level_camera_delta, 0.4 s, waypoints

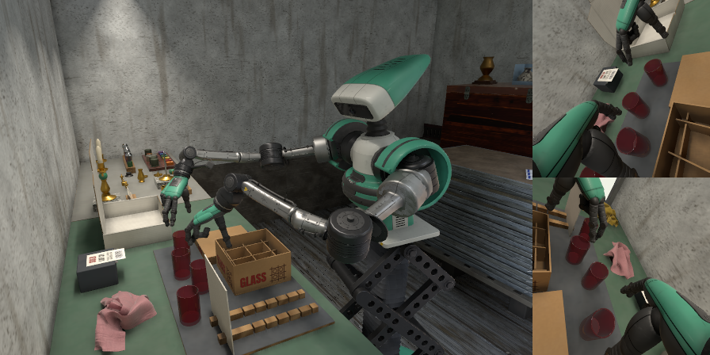R -313 488 1148, 0 100 -1, -35 -1 -94, 96, tips 15 -12 123, 23 104 125, 6 106 126, -10 40 66, -21 39 60. L -178 490 952, 0 100 -1, 97 0 -26, 96, tips 15 12 123, 24 -106 124, 6 -106 126, -10 -40 66, -21 -39 60. Base. Camera 651, -1 29 96, 100 2 0

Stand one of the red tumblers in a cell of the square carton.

R500500500500498500500t500500501i500502500m500500500r500500500l500500500 L471514484500500500495t500492501i500509501m500509499r500500500l500500500 B500500500
